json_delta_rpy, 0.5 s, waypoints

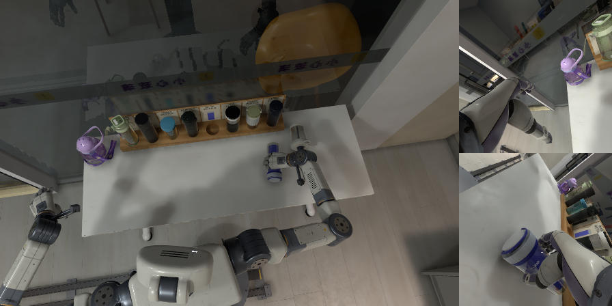R 404 -498 790, 21 -7 -98, 34 94 1, 61, tips 16 10 125, 21 85 125, 4 86 125, -13 85 121, -27 82 109. L 480 400 1050, 20 10 -97, -95 -24 -22, 96, tips 15 12 123, 21 -106 124, 4 -106 125, -13 -107 122, -28 -104 102. Base. Camera 42 -138 2177, 34 -12 -93, -34 -94 0

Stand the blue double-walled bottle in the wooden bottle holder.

{"right": {"position": {"x": 65.1, "y": 61.3, "z": 55.7}, "rotation": {"roll": 24.0, "pitch": 4.0, "yaw": -23.4}, "grip": 0.48, "thumb": {"thumb_x": 1.4, "thumb_y": 36.4, "thumb_z": -8.0}, "index": {"index_x": -0.7, "index_y": -20.0, "index_z": -2.5}, "middle": {"middle_x": 1.1, "middle_y": -11.9, "middle_z": -1.7}, "ring": {"ring_x": 0.1, "ring_y": -5.8, "ring_z": 0.0}, "little": {"little_x": -0.1, "little_y": -0.1, "little_z": 0.0}}, "left": {"position": {"x": -0.1, "y": 0.1, "z": 0.1}}, "base": {"forward": 0.0, "left": -0.1, "turn_left": 0.0}}
